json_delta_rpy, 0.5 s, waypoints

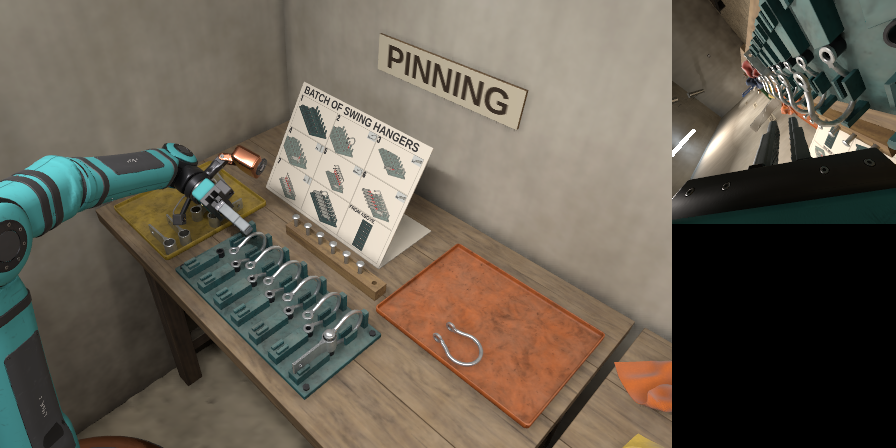R 581 221 125, 30 -90 -31, 36 41 -84, 15. Base. Camera 259 -609 900, 42 62 -66, 83 -56 0

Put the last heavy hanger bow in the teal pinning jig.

{"arm": {"position": {"x": 65.4, "y": -138.6, "z": 4.9}, "rotation": {"roll": 40.8, "pitch": -19.7, "yaw": -24.6}}}
